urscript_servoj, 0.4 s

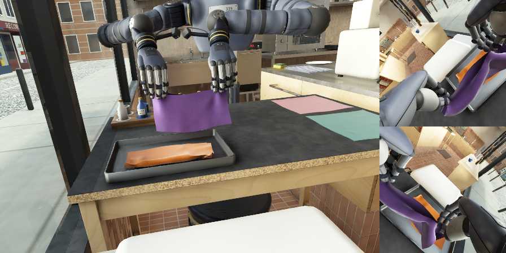R joints 68 49 -73 100 61 -57 25, 596 -181 173, 2 1 -100, 88 47 2, 0, tips 15 43 123, 21 56 125, 4 55 125, -12 52 122, -28 54 110. L joints 73 15 -84 101 36 -94 87, 539 -18 172, 2 1 -100, -99 -10 -2, 0, tips 15 -39 126, 22 -51 126, 3 -50 125, -13 -47 122, -28 -49 109. Torso joints 789. Base. Camera 1254 11 311, -93 -16 -34, -15 99 -7
servoj([1.1917, 0.8585, -1.2793, 1.7425, 1.0668, -0.9951, 0.4288]) # right
rq_move(255) # right
set_thumb([0.015, 0.043, 0.123]) # right
set_index([0.021, 0.056, 0.125]) # right
set_middle([0.004, 0.055, 0.125]) # right
set_ring([-0.012, 0.052, 0.122]) # right
set_little([-0.028, 0.054, 0.110]) # right
servoj([1.2713, 0.2584, -1.4628, 1.7570, 0.6231, -1.6449, 1.5186]) # left
rq_move(255) # left
set_thumb([0.015, -0.039, 0.126]) # left
set_index([0.022, -0.051, 0.126]) # left
set_middle([0.003, -0.050, 0.125]) # left
set_ring([-0.013, -0.047, 0.122]) # left
set_little([-0.028, -0.049, 0.109]) # left
set_torso([0.789])
set_base([0.000, 0.000, 0.0000])

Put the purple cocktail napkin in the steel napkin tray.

servoj([1.1757, 0.9305, -1.2593, 1.7104, 1.1355, -0.9554, 0.3324]) # right
set_thumb([0.016, 0.048, 0.121]) # right
set_index([0.021, 0.052, 0.123]) # right
set_middle([0.004, 0.054, 0.125]) # right
set_little([-0.028, 0.053, 0.110]) # right
servoj([1.2819, 0.1461, -1.4757, 1.6400, 0.6197, -1.6288, 1.5160]) # left
set_thumb([0.016, -0.055, 0.121]) # left
set_index([0.021, -0.042, 0.123]) # left
set_middle([0.004, -0.047, 0.125]) # left
set_ring([-0.013, -0.048, 0.122]) # left
set_little([-0.028, -0.050, 0.109]) # left
